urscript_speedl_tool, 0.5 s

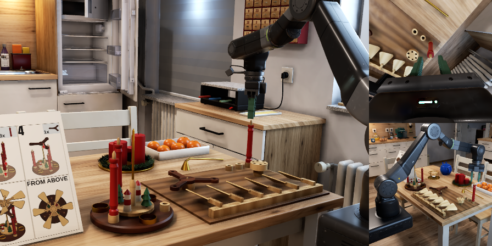R 244 249 1536, 0 100 -1, 24 1 97, 39. Base. Camera 449, 1 18 98, 100 -3 0

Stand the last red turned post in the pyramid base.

speedl(in_tool([0.000, 0.000, 0.067, -0.01, 0.00, 0.00]), a=5)
rq_move(175)
set_base([0.000, 0.000, 0.000])
